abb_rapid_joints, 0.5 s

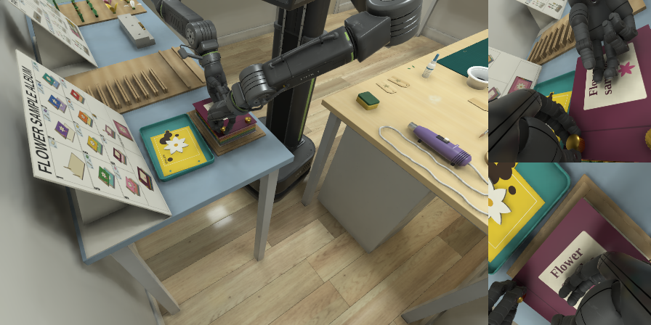R joints 61 16 -88 99 -124 48 8, 450 164 886, 23 95 -22, -5 -21 -98, 18, tips 13 24 104, 20 55 105, 5 55 105, -8 34 56, -18 33 50. L joints 86 58 -112 95 116 -36 -51, 505 227 858, 0 0 -100, -38 93 0, 8, tips 7 -30 104, 19 -51 104, 5 -51 104, -8 -34 52, -17 -33 47. Torso joints 725. Base. Camera 845 656 1368, -45 -46 -77, -72 69 1
T_ROB_R: MoveAbsJ [61.3,15.7,-87.6,98.5,-123.8,48.4,8.4], vmax, fine, tool0;
T_ROB_R: g_MoveTo 17.8;
T_ROB_R: Set_thumb [12.7,24.3,104.4];
T_ROB_R: Set_index [19.6,54.8,105.4];
T_ROB_R: Set_middle [5.1,54.6,105.2];
T_ROB_R: Set_ring [-8.4,34.0,55.8];
T_ROB_R: Set_little [-17.6,33.2,49.7];
T_ROB_L: MoveAbsJ [86.3,58.3,-112.3,94.7,116.4,-35.6,-50.8], vmax, fine, tool0;
T_ROB_L: g_MoveTo 8.2;
T_ROB_L: Set_thumb [7.4,-30.3,103.8];
T_ROB_L: Set_index [19.2,-51.0,104.2];
T_ROB_L: Set_middle [5.2,-51.1,103.6];
T_ROB_L: Set_ring [-8.4,-34.0,51.6];
T_ROB_L: Set_little [-17.1,-32.6,46.6];
Set_torso [724.8];
Set_base [0.0,0.0,0.0];

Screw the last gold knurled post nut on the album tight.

T_ROB_R: MoveAbsJ [60.7,15.9,-87.7,98.3,-124.5,47.4,8.2], vmax, fine, tool0;
T_ROB_R: g_MoveTo 22.2;
T_ROB_R: Set_thumb [12.8,24.6,104.4];
T_ROB_R: Set_middle [5.7,63.1,105.7];
T_ROB_R: Set_little [-17.9,33.2,49.5];
T_ROB_L: MoveAbsJ [80.7,50.8,-103.7,79.7,128.2,-60.2,-87.3], vmax, fine, tool0;
T_ROB_L: g_MoveTo 0.0;
T_ROB_L: Set_thumb [14.5,-52.4,94.0];
T_ROB_L: Set_index [17.8,-41.3,101.3];
T_ROB_L: Set_middle [4.3,-45.2,100.7];
T_ROB_L: Set_ring [-8.3,-34.9,48.1];
T_ROB_L: Set_little [-17.6,-33.7,44.1];
